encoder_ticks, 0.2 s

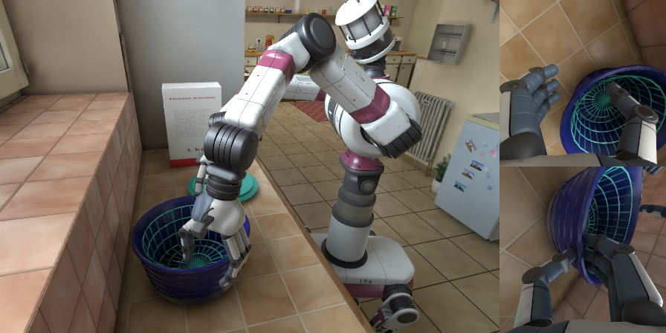R joints 104 -14 71 58 127 31 156, 559 323 131, 11 73 -67, 10 66 74, 3, tips 0 -18 143, 23 6 146, 0 3 144, -23 6 146. L joints 137 3 -51 91 46 -47 93, 519 567 152, 17 17 -97, 93 -35 11, 69, tips 0 44 145, 23 -43 146, 0 -43 147, -23 -43 146. Torso joints 218. Camera 441 964 567, 1 -89 -46, -100 -3 2
3232,1886,2859,2710,3496,2405,3825,3,0,-18,143,23,6,146,0,3,144,-23,6,146,3607,2078,1469,3087,2571,1518,3101,69,0,44,145,23,-43,146,0,-43,147,-23,-43,146,218

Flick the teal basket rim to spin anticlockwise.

3235,1892,2858,2722,3495,2400,3829,0,0,-7,139,23,-4,142,0,-2,143,-23,-3,142,3605,2077,1474,3093,2575,1526,3099,70,0,45,145,23,-43,146,0,-43,147,-23,-43,146,218
